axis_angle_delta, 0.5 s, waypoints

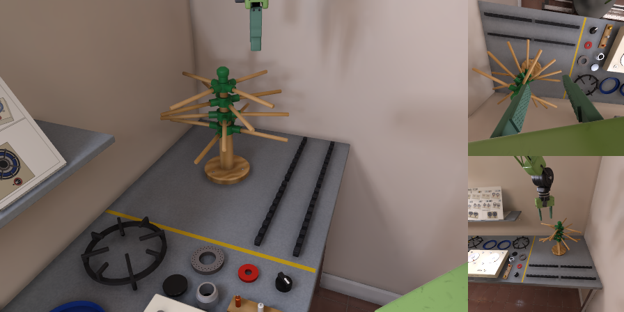R 759 65 455, 1 0 -100, -90 44 -1, 60. Base. Camera 24 465 688, 76 -35 -54, -43 -90 -3

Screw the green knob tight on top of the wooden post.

position: -0.8 0.0 0.2; rotation: -0.06 0.98 0.16 0.5
base: 0.0 0.0 0.0
